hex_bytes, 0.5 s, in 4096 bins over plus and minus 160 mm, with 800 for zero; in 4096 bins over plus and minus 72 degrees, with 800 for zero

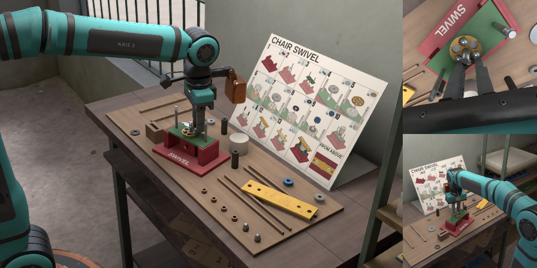R -5 654 1126, 0 100 1, -31 0 95, 18. Camera 757, 0 52 86, 100 0 0

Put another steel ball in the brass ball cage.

7F264C4158008037D4D6B
